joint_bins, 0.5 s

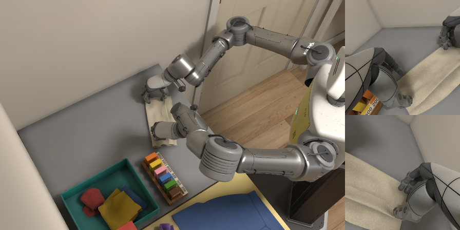R joints 65 38 -65 101 45 -71 58, 704 -39 19, -4 2 -100, 94 33 -3, 43, tips 14 22 134, 25 80 135, 6 83 135, -11 80 132. L joints 114 54 -121 111 -122 41 -65, 618 135 57, 5 -23 -97, -98 -18 0, 34, tips 13 -16 134, 16 -85 136, 6 -47 80, -11 -43 71. Torso joints 576. Base. Camera 452 919 1504, 9 -52 -85, -96 -26 6

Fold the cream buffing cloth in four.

128 129 128 130 128 127 129 123 127 125 128 128 131 128 128 127 128 128 130 128 128 128 128 128 128 128 128 83 128 128 128 128 128 128 128 128 128 128 128 128 128 128 128 128
